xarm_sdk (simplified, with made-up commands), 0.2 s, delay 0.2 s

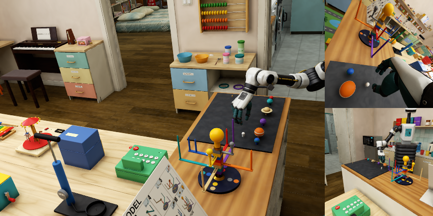R 477 -358 110, 1 0 -100, 93 36 1, 34, tips 14 22 124, 24 71 125, 6 71 125, -10 40 66, -21 40 59. Base. Camera 1084 793 894, -17 -87 -46, -96 25 -13
arm.set_servo_cartesian([477.0, -358.2, 110.4, 179.6, 0.0, 111.3])
arm.set_gripper_position(305)
arm.move_thumb(14.4, 21.8, 124.1)
arm.move_index(23.8, 71.4, 125.4)
arm.move_middle(6.5, 71.1, 124.8)
arm.move_ring(-10.1, 40.5, 66.0)
arm.move_little(-21.2, 39.6, 59.1)
base.move(0.0, 0.0, 0.0)

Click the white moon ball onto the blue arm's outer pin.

arm.set_servo_cartesian([472.7, -365.8, 63.4, 179.6, 0.0, 109.8])
arm.set_gripper_position(308)
arm.move_thumb(14.6, 21.8, 124.1)
arm.move_index(23.4, 71.2, 125.4)
arm.move_ring(-10.2, 40.5, 65.5)
arm.move_little(-21.0, 39.6, 59.1)
base.move(-0.1, 0.1, 0.0)
